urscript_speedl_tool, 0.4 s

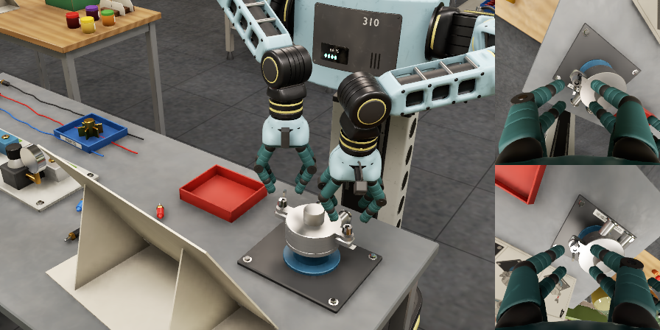R 64 600 911, 1 99 -11, 100 -2 -8, 35, tips 18 -26 131, 19 26 131, -19 26 131, -19 -26 131. L 171 602 830, -1 99 11, -100 -1 7, 36, tips 18 26 132, 19 -26 131, -19 -26 131, -19 26 131. Base. Camera 756, -1 52 85, 100 1 0

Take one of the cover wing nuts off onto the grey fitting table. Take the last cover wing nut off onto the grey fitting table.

speedl(in_tool([-0.002, -0.005, 0.006, 0.03, 0.12, 0.36]), a=5) # right
rq_move(174) # right
set_thumb([0.000, 0.000, 0.000]) # right
set_index([0.000, 0.000, 0.000]) # right
set_middle([0.000, 0.000, 0.000]) # right
set_ring([0.000, 0.000, 0.000]) # right
speedl(in_tool([0.006, -0.002, 0.004, 0.01, 0.13, 0.36]), a=5) # left
rq_move(173) # left
set_thumb([0.000, 0.000, 0.000]) # left
set_index([0.000, 0.000, 0.000]) # left
set_middle([0.000, 0.000, 0.000]) # left
set_ring([0.000, 0.000, 0.000]) # left
set_base([0.000, 0.000, 0.000])
